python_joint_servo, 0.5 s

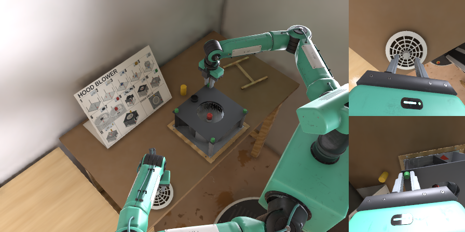R joints 84 56 -86 102 -93 90 -32, 583 -317 139, 0 0 -100, -98 20 0, 20. L joints 104 45 -125 114 89 -63 8, 512 222 59, 0 0 -100, -86 -51 0, 44. Torso joints 616. Base. Camera 171 607 1277, 32 -48 -81, -84 -55 0
right.servo_j([1.472, 0.976, -1.506, 1.789, -1.630, 1.565, -0.556])
right.gripper.move(0.020)
left.servo_j([1.812, 0.779, -2.178, 1.997, 1.549, -1.103, 0.137])
left.gripper.move(0.044)
torso.move(0.616)
base.move(0.000, 0.000, 0.000)

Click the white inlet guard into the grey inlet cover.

right.servo_j([1.473, 0.979, -1.503, 1.791, -1.628, 1.564, -0.557])
right.gripper.move(0.026)
